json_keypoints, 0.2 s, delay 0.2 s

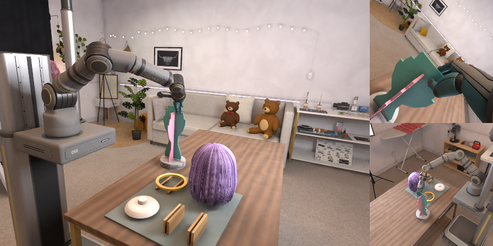R 397 386 289, -9 18 -98, -22 96 19, 0, tips 18 53 94, 17 65 106, 4 61 105. Base. Camera 874 -575 522, -40 88 -25, 90 42 5
{"arm": {"points": [407.8, 364.8, 407.0, 399.1, 376.5, 287.5, 394.7, 395.6, 291.3], "thumb": [17.6, 52.9, 94.3], "index": [17.1, 64.5, 105.7], "middle": [3.7, 61.2, 105.0]}, "base": [0.0, 0.0, 0.000]}

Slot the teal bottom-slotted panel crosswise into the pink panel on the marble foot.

{"arm": {"points": [408.4, 364.8, 403.5, 399.4, 376.6, 284.0, 395.0, 395.7, 287.9], "thumb": [19.2, 63.5, 85.2], "index": [17.2, 58.3, 105.0], "middle": [4.3, 57.3, 103.4]}, "base": [-0.2, 0.0, 0.000]}
